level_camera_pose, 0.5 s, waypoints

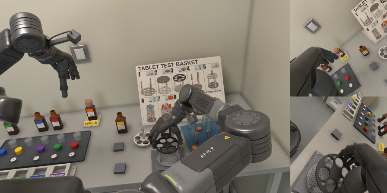R 15 631 680, 1 100 0, -100 1 -3, 89, tips 15 -4 124, 21 99 124, 4 99 125, -12 94 122, -28 95 107. L -272 314 642, 0 100 0, -2 0 -100, 96, tips 15 12 123, 21 -106 124, 4 -106 125, -13 -107 122, -28 -104 102. Base. Camera 721, -6 51 86, 99 11 0
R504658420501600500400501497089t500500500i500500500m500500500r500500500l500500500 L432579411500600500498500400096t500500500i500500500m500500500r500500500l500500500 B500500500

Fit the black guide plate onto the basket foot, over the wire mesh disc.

R504659420501600500400501497074t501513502i499490501m500498500
